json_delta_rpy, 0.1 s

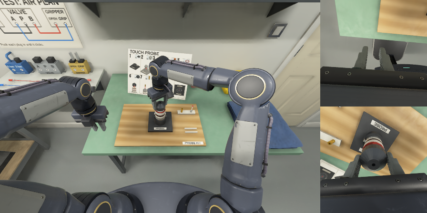R 508 0 168, 0 0 -100, -53 85 0, 55. L 357 258 191, -1 0 -100, 1 -100 0, 25. Base. Head 0 49. Camera 51 1 683, 66 0 -76, 0 -100 0

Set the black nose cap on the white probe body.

{"right": {"position": {"x": 0.1, "y": -0.3, "z": -1.2}, "grip": 0.41}}
